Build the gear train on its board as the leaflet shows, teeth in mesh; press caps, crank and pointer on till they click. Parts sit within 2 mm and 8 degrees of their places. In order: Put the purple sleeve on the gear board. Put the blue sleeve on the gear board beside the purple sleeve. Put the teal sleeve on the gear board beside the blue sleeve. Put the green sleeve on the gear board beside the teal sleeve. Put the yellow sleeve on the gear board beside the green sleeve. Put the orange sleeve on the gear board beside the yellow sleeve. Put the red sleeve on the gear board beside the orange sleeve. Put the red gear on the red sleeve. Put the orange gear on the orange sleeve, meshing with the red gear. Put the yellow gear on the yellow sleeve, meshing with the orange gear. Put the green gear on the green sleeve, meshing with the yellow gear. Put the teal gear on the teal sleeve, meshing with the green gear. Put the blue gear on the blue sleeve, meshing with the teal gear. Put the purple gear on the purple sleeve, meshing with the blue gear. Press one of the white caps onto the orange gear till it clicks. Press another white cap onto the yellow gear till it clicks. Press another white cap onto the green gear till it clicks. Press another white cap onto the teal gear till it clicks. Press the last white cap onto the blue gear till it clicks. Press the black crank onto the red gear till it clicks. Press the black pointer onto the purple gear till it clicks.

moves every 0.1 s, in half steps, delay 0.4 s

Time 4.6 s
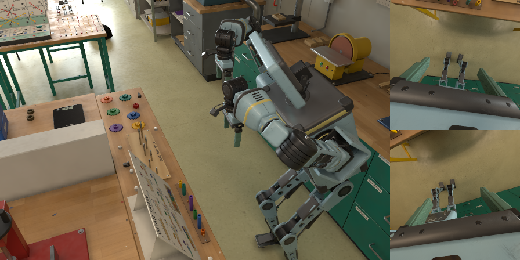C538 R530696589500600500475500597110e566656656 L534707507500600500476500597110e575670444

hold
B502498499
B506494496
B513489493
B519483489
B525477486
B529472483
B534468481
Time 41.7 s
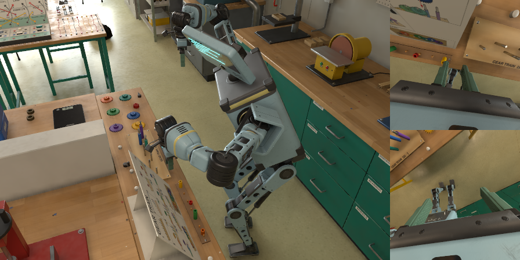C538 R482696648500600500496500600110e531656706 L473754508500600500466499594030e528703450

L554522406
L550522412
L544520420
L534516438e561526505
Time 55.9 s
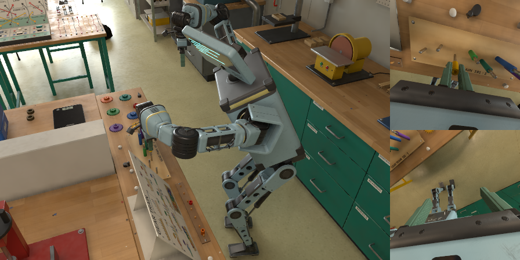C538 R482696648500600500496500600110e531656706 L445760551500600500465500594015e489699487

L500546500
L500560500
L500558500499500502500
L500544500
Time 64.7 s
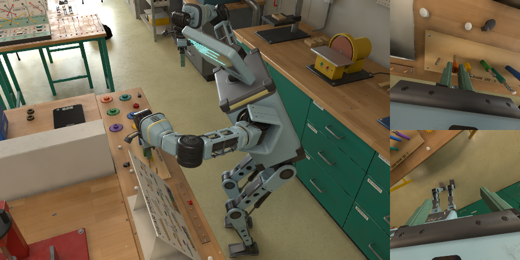C538 R482696648500600500496500600110e531656706 L444762538499600500465499594015e493701479

L500508500
L500508500
L500506500
hold
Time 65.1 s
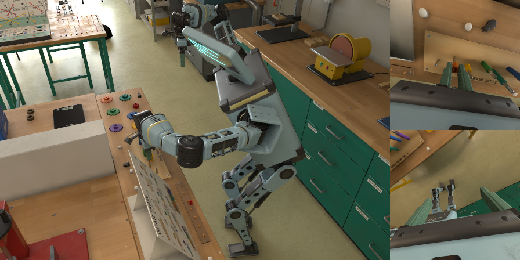C538 R482696648500600500496500600110e531656706 L444763538499600500465500594015e493702479

hold
hold
L500518500
L500538500
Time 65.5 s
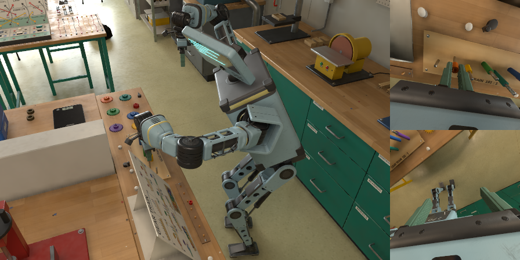C538 R482696648500600500496500600110e531656706 L444764538499600500465500594015e493703479

L500548500e496516502
L500546500
L500534500
L501524498500500500515
L500510500
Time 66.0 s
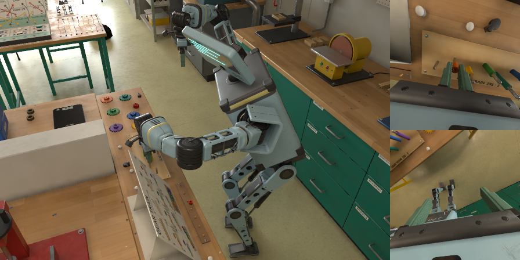C538 R482696648500600500496500600110e531656706 L444770538499600500465500594015e492705479

hold
hold
hold
hold
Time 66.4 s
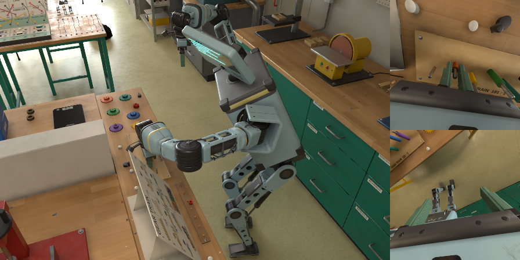C538 R482696648500600500496500600110e531656706 L444776538499600500465500594027e492708479

L500466500
L501430498
L509408492500502500500
L520408480500508500500e523456482
L539428457500516500500
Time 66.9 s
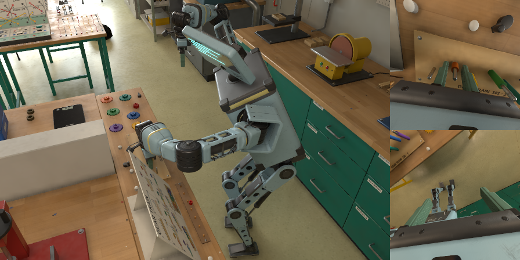C538 R482696648500600500496500600110e531656706 L444774538499600500465500594030e492707479

L558456436501524498500
L570490422500528497500
L573510422498530499500
L573524422498530499500
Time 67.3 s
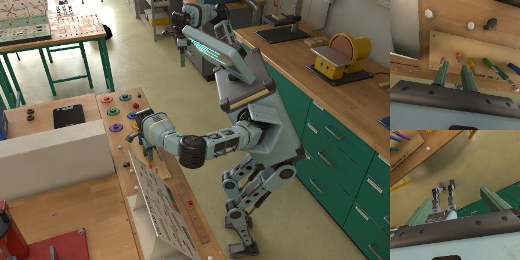C538 R482696649500600500496500600110e531655706 L448755534498600500471499596030e498698474

L571530423501530498500
L571536423501528498500
L569538424498528499500
L569538424498528499500
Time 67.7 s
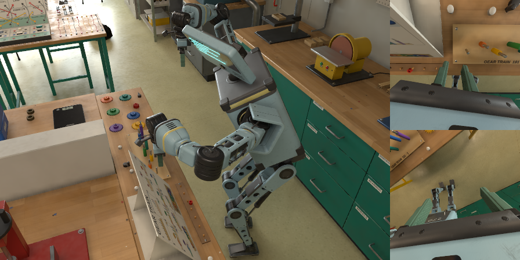C538 R482696648500600500496500600110e531656706 L463756517499600500492500600030e514702458

L570538425500528497500
L564534430501526498500
L555530439500524500500
L544524453500518500500
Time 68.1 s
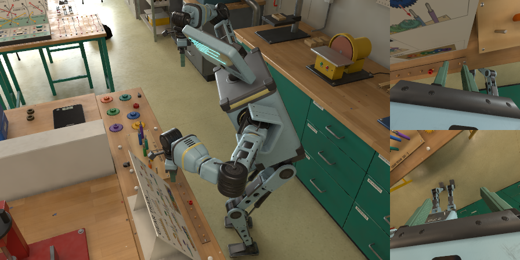C538 R482696648500600500496500600110e531656706 L478764500499600500514500599030e535709447

L531516468498512499500
L515508483498506499500
hold
L498500499500500500500
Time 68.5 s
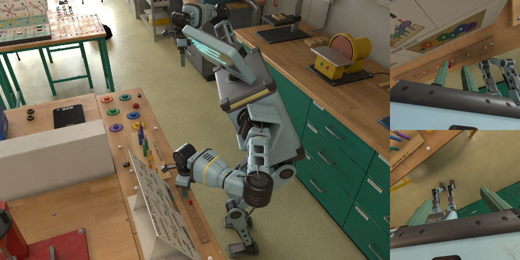C538 R482696648500600500496500600110e531656706 L489770488500600500529500596030e550714444

hold
L500502500
L500514500
L500530500
L500536500
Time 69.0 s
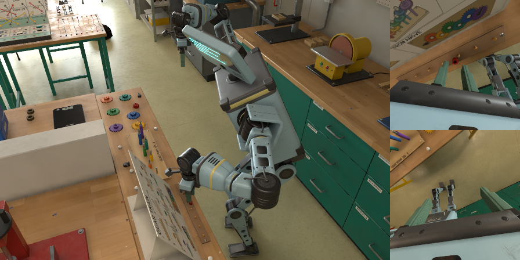C538 R482696649500600500496500600110e531656706 L492772485500600500533500594030e557715443

L500534500
L500526500
L500518500
hold
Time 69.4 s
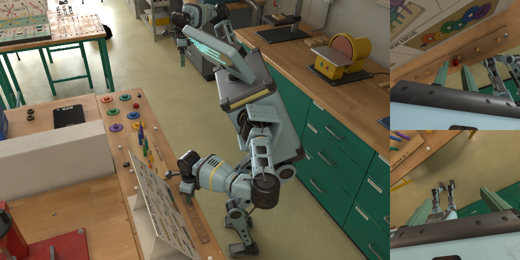C538 R482696648500600500496500600110e531656706 L492777485500600500533500594030e557716443

hold
L502500501500502500477
hold
L500500500500500500500
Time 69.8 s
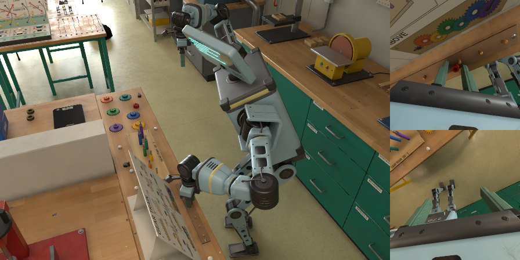C538 R482696648500600500496500600110e531656706 L492781485500600500533500594030e556716443

hold
hold
hold
L499478502
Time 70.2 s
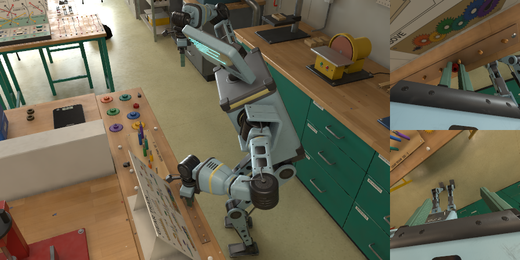C538 R482696648500600500496500600110e531656706 L492781485500600500534500594014e556716443

L495452506500498500500
L481436523500490500500
L463436540500482500500
Re500502500 L448450556500474500500e416472513
L439468566500468500500e400466521
